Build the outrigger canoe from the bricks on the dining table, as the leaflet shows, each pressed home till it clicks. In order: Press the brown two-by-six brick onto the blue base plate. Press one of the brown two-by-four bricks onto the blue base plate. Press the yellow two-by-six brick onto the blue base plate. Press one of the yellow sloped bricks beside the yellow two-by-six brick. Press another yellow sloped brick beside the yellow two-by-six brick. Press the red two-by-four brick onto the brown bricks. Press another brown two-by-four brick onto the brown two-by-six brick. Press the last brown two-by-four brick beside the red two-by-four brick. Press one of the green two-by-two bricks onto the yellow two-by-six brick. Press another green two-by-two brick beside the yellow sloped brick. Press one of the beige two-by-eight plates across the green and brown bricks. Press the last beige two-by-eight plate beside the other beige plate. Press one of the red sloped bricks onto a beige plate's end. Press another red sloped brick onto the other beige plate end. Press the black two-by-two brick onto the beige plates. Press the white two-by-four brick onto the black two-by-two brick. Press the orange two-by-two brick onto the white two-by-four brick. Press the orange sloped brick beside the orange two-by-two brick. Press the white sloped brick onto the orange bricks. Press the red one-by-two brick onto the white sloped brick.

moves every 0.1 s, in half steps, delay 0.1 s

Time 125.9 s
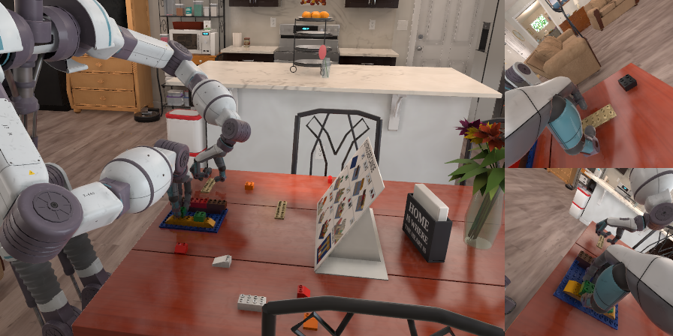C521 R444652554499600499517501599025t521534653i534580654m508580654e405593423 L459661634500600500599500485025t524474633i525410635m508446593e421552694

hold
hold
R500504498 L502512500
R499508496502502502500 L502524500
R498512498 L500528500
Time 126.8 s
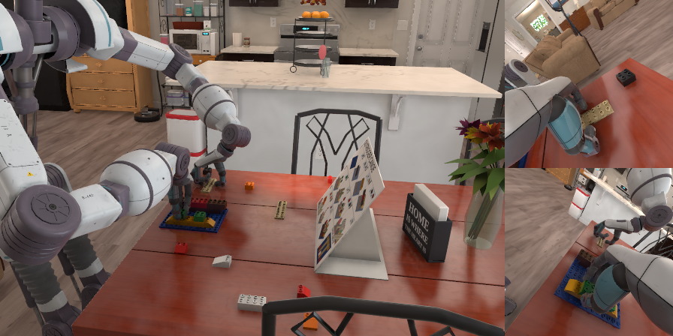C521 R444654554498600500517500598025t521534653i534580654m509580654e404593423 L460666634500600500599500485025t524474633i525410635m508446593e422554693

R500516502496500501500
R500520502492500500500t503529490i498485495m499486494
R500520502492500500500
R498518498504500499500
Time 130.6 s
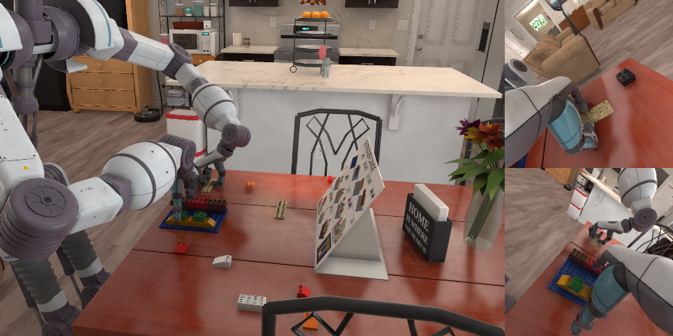C521 R450646549498600500518500598085t522486652i522630653m508555594e405588420 L460666634501600500599499485013t524465633i526419635m509445582e422554693

Li503517492m500499499
Lt502481492i503518491m500499498
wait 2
R514496488t500508501i500490502 L497474481m500500499
R530490471t500512501i500486502 L492444458502500500500
R560490442t499513501i500485501e507462473 L487428418504500499500
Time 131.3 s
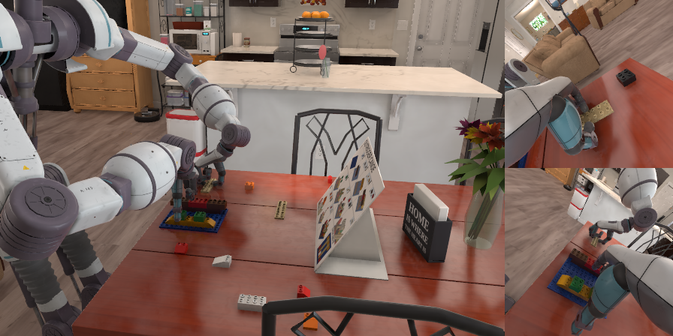C521 R450646549498600500517500598083t522488652i522628653m508554593e406588419 L459665633501600500599499484013t525465633i526419635m509444579e422554693

R580496419t499511500i500488500 L479436386506500499500e536520472
R600500403500500500500t499511500i499490500 L473448361506500501500t501482492i503516492
R605500397t500511500i500490500 L473458352506498501500
R607502398t500511500i500489500 L471476350506498501500
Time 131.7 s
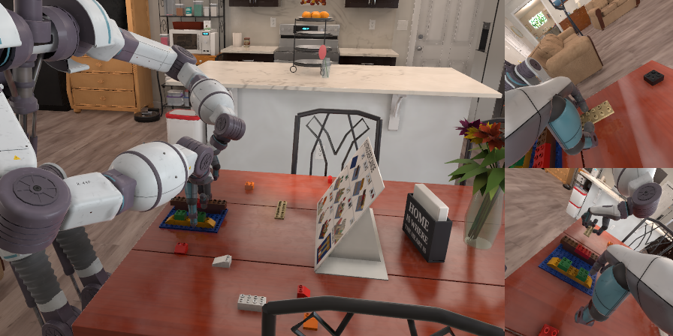C521 R462645537498600500517500598060t521502653i522611654m508554593e406580413 L456653616502600503599498484013t525465634i526419635m509444579e428557689

R607502398t500511500i500494500 L471488350506500499500
R607498398t500504500i500495500 L472496356506500499500i503516493e563576400
R607500398498500498500t500503500i500497500 L474502367506500499500e557566401
R607500398t500499500i500499500 L482506399
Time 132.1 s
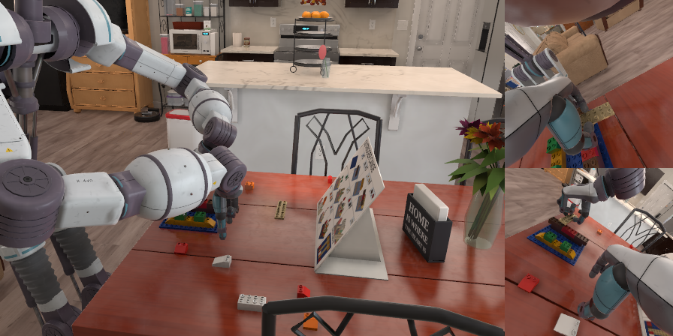C521 R486645513498600500517500598041t521516653i521600654m508554593e407576410 L449648583503600508599499485013t524465634i526419635m509444579e440573671

R607500398t500509500i501491500m500500499 L488512435
R605500397t500501500i500499500m501500500e535482519 L495512473500500500500t502484493i502515493
R606500400t500503500i500497500e544480526 L497510493
R606502400t500499500i499504500m500500501e550482538
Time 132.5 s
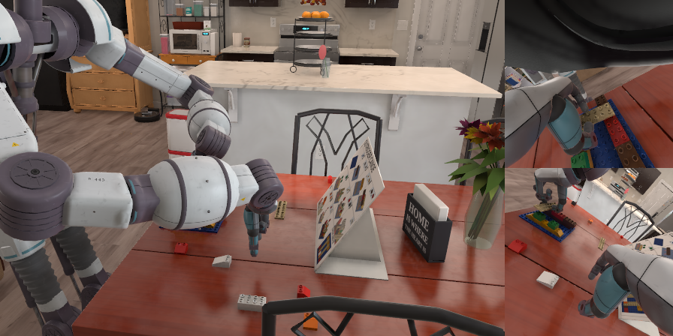C521 R507645491499600500517500599033t521520653i522594654m508554592e412573413 L447650567503599511599499485013t524465634i526419635m509444579e446580658

R604510401e554486549
R591518413496498497500i500502500e555488555 Li503514493
R574528430e552492559
R545536457e536500549
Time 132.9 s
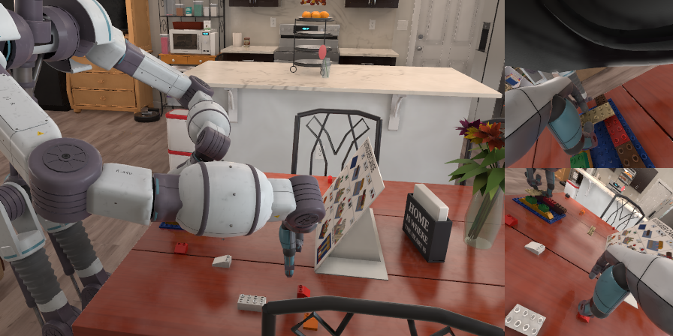C521 R528646471499600501517500599036t521519653i521597654m508554593e423570422 L446650567503599511599498485013t524465634i526419635m509444579e446581658

R522538480e520504534
R505528495
R500516500
hold
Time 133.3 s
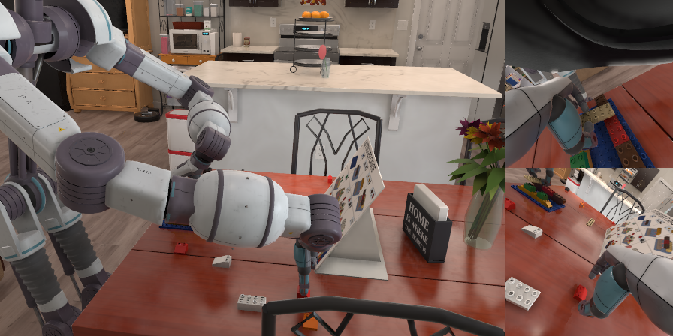C521 R534653465499600500516500599036t521519653i521597654m508554593e428570430 L447650568503599510599498485013t524465634i527419635m509444579e446581658

hold
R500502500
hold
hold
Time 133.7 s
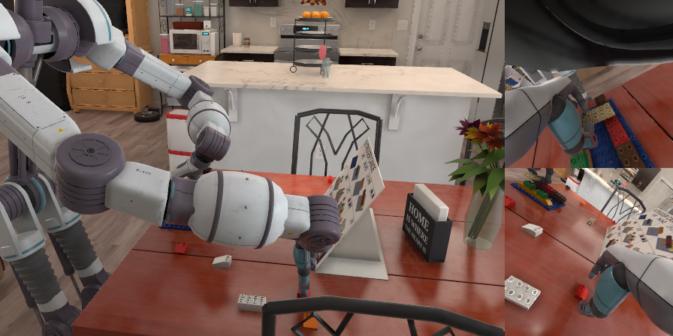C521 R534653465500600499516501599036t521519653i521597654m508554593e428570430 L446650567503599510599498485013t524465634i527419635m509444579e446581658

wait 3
L502512500501494496500
L504520501501490494500
L502520502501492496500
L498512500
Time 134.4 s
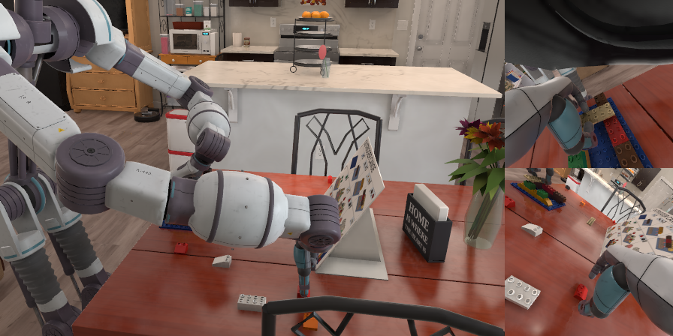C521 R534653465500600499516501599036t521519653i521597654m508554593e428570430 L447652568505599511599497488013t524465634i527419635m509444579e445581659

L496508499t503484493
L496508497
L498514498498500498500
L498522500499500496500
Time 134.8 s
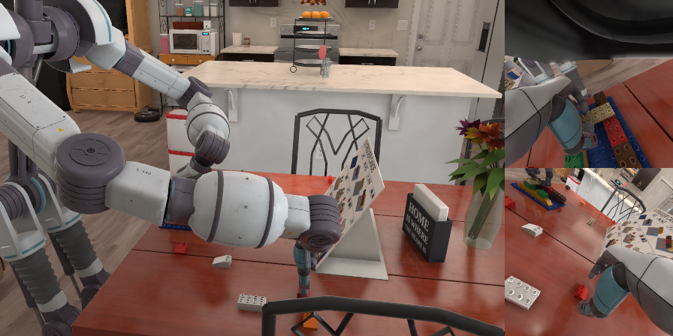C521 R534653465500600499516501599036t521519653i521597654m508554593e428570430 L447654568505599511599496489013t524465634i527419635m509444579e444582659

L498528500500500492500t503482493i502516493
L500528500500500492500t503480492i502517492
L502526502501500506500t501479492i502519492
L502520502502498521500
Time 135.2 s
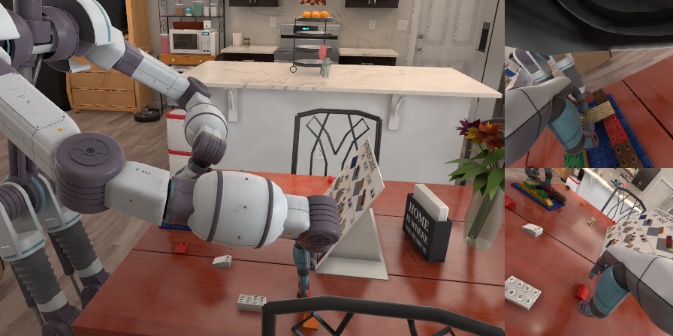C521 R534653465500600499516501599036t521519653i521597654m508554593e428570430 L447656567510599510599492489012t525465632i527420633m509444579e444582659

L502510502501498514500t501479493
L500500500500500500500
L498496500499500494500
L498498500499500496500
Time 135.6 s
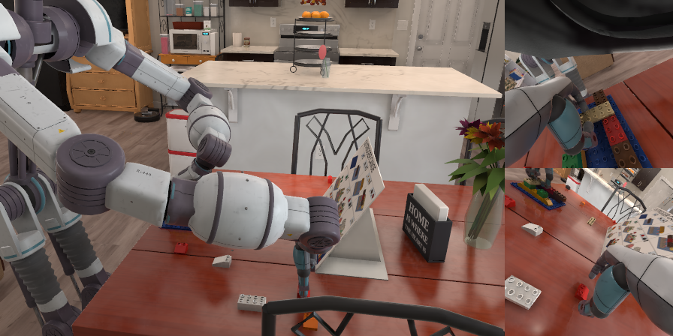C521 R534654465499600499516501599036t521519653i521597654m508554593e428571430 L447656567504599511599497490012t524464633i526420634m509444579e444583658

hold
Lt502482492i503516493
Lt502483492i503515493
Lt501491497i501508497
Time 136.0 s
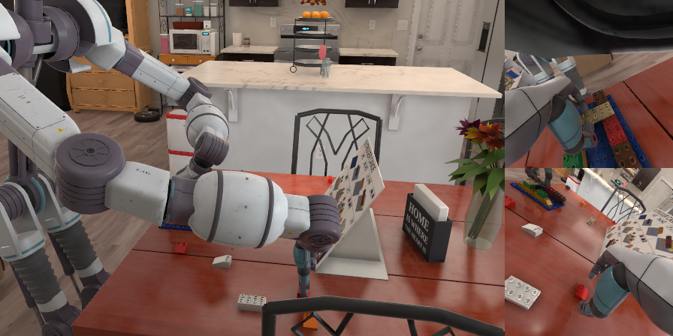C521 R534653465500600499516501599036t521519653i521597654m508554593e428570430 L446655567506599511599495490012t524464633i526420635m509444579e444582659

L502498500t499500500i500501500
Lt500501500i499500500
Lt500501500i500499500
L500494500t500501500i500499499
L500484500t500502500
